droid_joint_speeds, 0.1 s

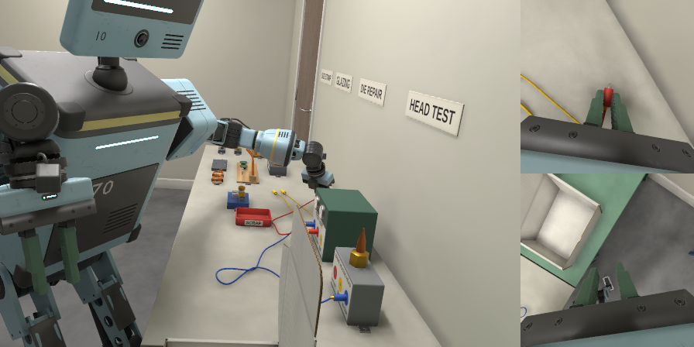R joints 142 76 -97 132 -85 95 -113, 397 -338 1070, 25 -5 -97, -19 -98 0, 28. L joints -19 71 40 77 51 -68 65, 292 827 849, 6 49 -87, 99 -14 0, 13. Torso joints 425. Base. Camera 848 -629 1367, -48 83 -28, 85 51 8

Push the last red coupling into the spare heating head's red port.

[0.00, -0.01, 0.00, 0.00, 0.00, 0.00, 0.01, 0.74, -0.05, -0.11, 0.88, 0.50, -0.06, -0.80, -0.38, 1.00, 0.000, 0.000, 0.000, 0.00]
